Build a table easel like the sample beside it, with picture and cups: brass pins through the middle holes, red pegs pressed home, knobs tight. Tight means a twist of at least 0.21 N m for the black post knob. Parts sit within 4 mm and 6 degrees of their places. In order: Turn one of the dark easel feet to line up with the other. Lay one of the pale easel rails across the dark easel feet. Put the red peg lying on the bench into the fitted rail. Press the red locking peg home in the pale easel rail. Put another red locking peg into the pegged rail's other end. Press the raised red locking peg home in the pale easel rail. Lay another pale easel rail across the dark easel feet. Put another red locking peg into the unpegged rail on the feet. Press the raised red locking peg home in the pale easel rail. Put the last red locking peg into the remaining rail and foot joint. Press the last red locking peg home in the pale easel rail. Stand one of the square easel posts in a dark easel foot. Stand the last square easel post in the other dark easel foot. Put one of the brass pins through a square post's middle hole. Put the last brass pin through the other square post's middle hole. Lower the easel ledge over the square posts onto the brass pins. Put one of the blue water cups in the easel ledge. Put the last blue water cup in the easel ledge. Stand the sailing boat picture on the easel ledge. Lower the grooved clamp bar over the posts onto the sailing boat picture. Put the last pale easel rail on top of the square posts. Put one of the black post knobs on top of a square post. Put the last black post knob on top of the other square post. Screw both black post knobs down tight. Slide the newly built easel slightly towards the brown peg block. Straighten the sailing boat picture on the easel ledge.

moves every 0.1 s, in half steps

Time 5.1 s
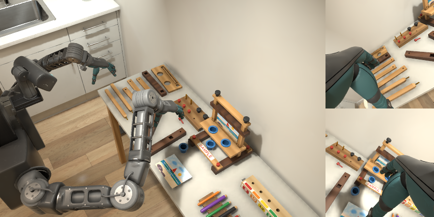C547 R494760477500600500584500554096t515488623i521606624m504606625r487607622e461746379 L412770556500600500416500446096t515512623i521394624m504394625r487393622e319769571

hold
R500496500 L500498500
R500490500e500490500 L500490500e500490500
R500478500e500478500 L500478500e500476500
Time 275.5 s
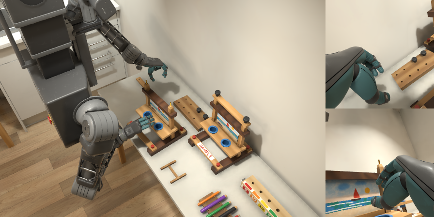C547 R470801512579516560545419462030t515524625i521569625m504570625r487570622e413782409 L480784572513599498410512457048t515485625i524422626m506422625r490460566e385699607

R468494479 L465560584498506499500e414556512
R467492481 L465570575500498504500e445544503
R468492479 L467578569500494507500e466544499
R468492479 L467580564500490507500
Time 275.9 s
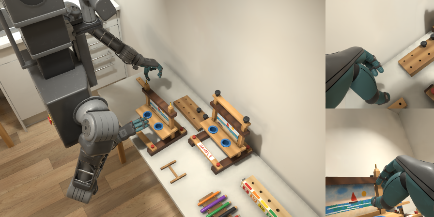C547 R463799507579516560545419462030t515524625i521569625m504570625r487570622e410780405 L473799588510599498410508456048t515485625i524422626m506422625r490460566e371710608

R470492480 L465584563500490507500
R473492482 L466582561502490508500
R477494484 L466582561502488508500
R479496488 L466582561500488507500e500534496
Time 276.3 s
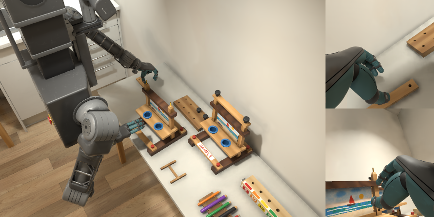C547 R458798504579516560545419462030t515524625i521569625m504570625r487570622e407778401 L465816601504600499414503449048t515485625i524422626m506422625r490460566e370716608

R483496490 L466582559499490509500e500532496
R486496492 L472576548500492507500
R489498491 L483568534501494505500
L490548517
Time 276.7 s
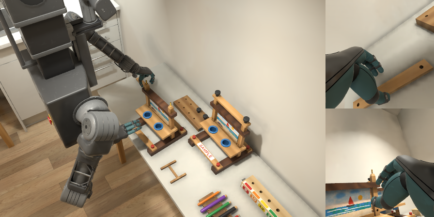C547 R455797502579516560545419462030t515524625i521569625m504570625r487570622e406777399 L459832610499600500417499445048t515485625i524422626m506422625r490460566e372722607

R495500497 L497528505
L501512503
hold
hold
hold
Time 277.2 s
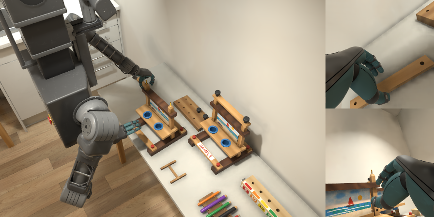C547 R455797502579516560545419462030t515524625i521569625m504570625r487570622e405777399 L459834610499600500417499445048t515485625i524422626m506422625r490460566e373724606

L500504500t500496500i499503500m500501500
L500512500t501491499i499505499m500504499r500500498
L501522498t500496500i500503500m500502500r500499500
L501528498t500502500i500499500r500500501e498530492
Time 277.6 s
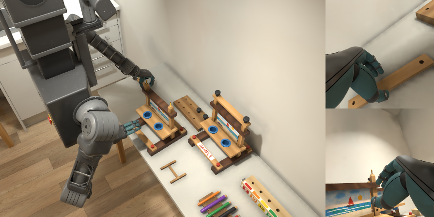C547 R455797502579516560545419462030t515524625i521569625m504570625r487570622e405777399 L460837610499600500417499445039t515479624i523426625m506424625r490460565e374726606

L500524500e492534490
L497518501e491526492
Le493512496
hold
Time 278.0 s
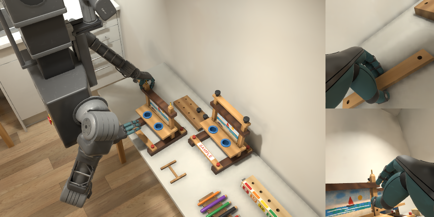C547 R455797502579516560545419462030t515524625i521569625m504570625r487570622e405776399 L460840610499600500417499445044t515483624i523424626m506424625r490460566e372731604

hold
L499500502
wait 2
Lt500495500i500505500m500505500
hold
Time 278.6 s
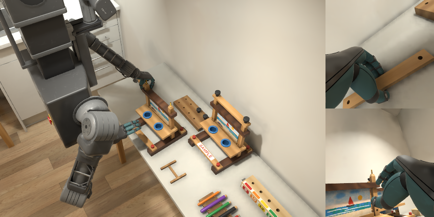C547 R455797502579516560545419462030t515524625i521569625m504570625r487570622e405776399 L460840611499600500417499445039t515481624i523426626m506427625r490460566e372731604

Lt500495500i500505500m500505500
Lt500496500i500506500m500505500
Lt500496500i500505500m500504500
Lt500496500i500506500m500505500
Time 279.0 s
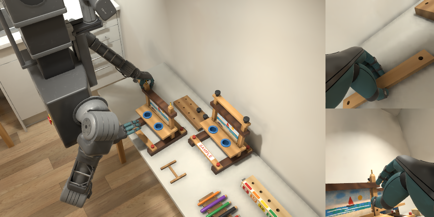C547 R455797502579516560545419462030t515524625i521569625m504570625r487570622e405776399 L460840611499600500417499445028t515476625i523433626m506432625r490460566e372731604

Lt500496500i500506500m500505500
Lt500499500i500502500m500501500
Lt500492498i500503499m500501499r500500499
Lt501486497i499505498m500503498r500500497
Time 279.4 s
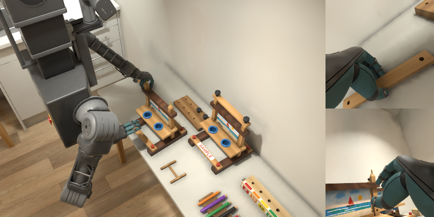C547 R455797502579516560545419462030t515524625i521569625m504570625r487570622e405776399 L460840611499600500417499445027t515475625i524434626m506433625r490460566e372731604

Lt501484496i499507498m500506498
Lr500500497
L501492498i499509498m499507498r500500497
L501480498t502485496r500500497
